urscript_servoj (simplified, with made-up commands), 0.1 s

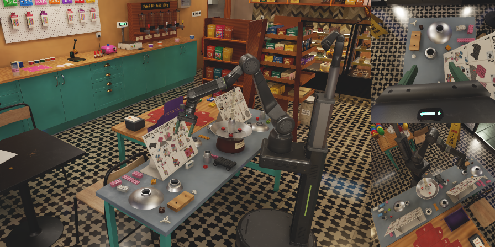R joints -20 40 71 34 54 108, 619 257 295, 13 53 -84, 97 -24 0, 82. Torso joints 531. Base. Camera 130 1826 1093, 26 -87 -41, -96 -29 0
servoj([-0.3560, 0.6979, 1.2387, 0.5871, 0.9410, 1.8842])
rq_move(65)
set_torso([0.531])
set_base([0.000, 0.000, 0.0000])

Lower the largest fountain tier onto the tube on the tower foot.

servoj([-0.4046, 0.8059, 1.1629, 0.6478, 0.8647, 1.8872])
set_base([0.000, 0.000, -0.0001])
